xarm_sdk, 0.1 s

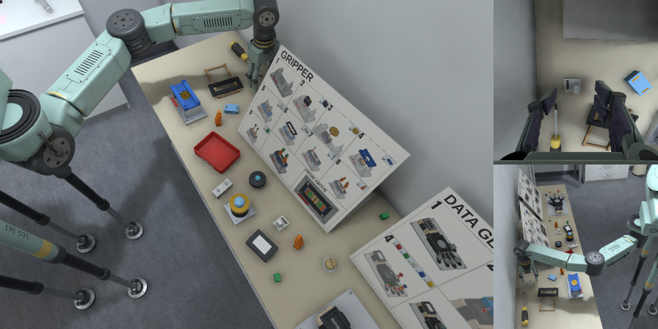R 816 250 60, 0 0 -100, -91 -41 0, 65. Base. Camera 593 -456 784, 12 48 -87, 97 -23 0
arm.set_servo_cartesian([815.8, 250.1, 60.0, -179.8, 0.0, -65.8])
arm.set_gripper_position(459)
base.move(0.0, 0.0, 0.0)

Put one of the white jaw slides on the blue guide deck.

arm.set_servo_cartesian([815.8, 250.1, 41.0, -179.9, 0.0, -65.6])
arm.set_gripper_position(181)
